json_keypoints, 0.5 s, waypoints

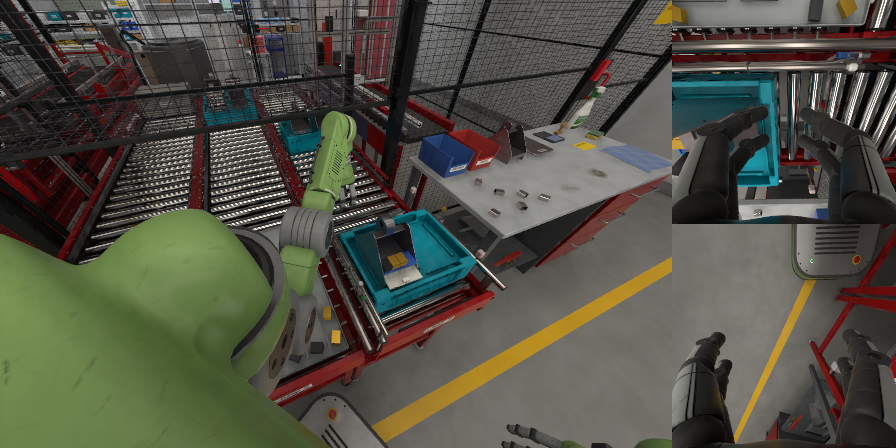R 354 -291 98, 0 0 -100, 0 100 0, 126, tips 18 -74 147, 18 74 147, -18 74 147, -18 -74 147. L 556 453 264, 8 -3 -100, 46 89 1, 35, tips 18 25 147, 18 -26 147, -18 -25 147, -18 25 147. Base. Head 43 46. Camera 92 56 770, 51 48 -72, 68 -73 0
{"right": {"points": [354.3, -291.6, 217.6, 354.1, -364.5, 97.5, 354.1, -218.4, 97.7], "thumb": [18.4, -73.8, 146.7], "index": [18.4, 73.6, 146.7], "middle": [-18.4, 73.6, 146.7], "ring": [-18.4, -73.7, 146.7]}, "left": {"points": [546.3, 457.0, 384.0, 568.3, 477.6, 264.7, 543.3, 429.1, 264.2], "thumb": [18.1, 25.0, 146.7], "index": [18.4, -25.5, 146.6], "middle": [-18.4, -25.2, 146.6], "ring": [-18.4, 25.2, 146.5]}, "base": [0.0, 0.0, 0.000], "head": [0.750, 0.799]}

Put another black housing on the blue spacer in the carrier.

{"right": {"points": [354.2, -291.3, 217.7, 354.0, -364.3, 97.7, 354.0, -218.2, 97.7]}, "left": {"points": [452.4, 574.7, 273.1, 468.5, 597.0, 153.2, 442.6, 549.5, 153.1], "thumb": [18.1, 25.2, 146.9], "index": [18.4, -25.6, 146.7], "middle": [-18.4, -25.7, 146.5], "ring": [-18.4, 25.7, 146.3]}}
